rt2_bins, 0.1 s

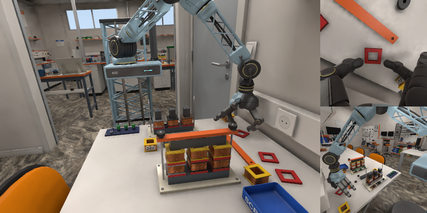R 539 568 41, -1 0 -100, -85 -52 0, 52, tips 0 -39 162, 30 123 158, 0 37 164, -30 123 159. Camera 1231 133 430, -94 7 -34, 9 99 -6

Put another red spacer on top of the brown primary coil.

0 128 128 122 129 128 128 167 128 128 128 128 128 128 128 128 128 128 128 128
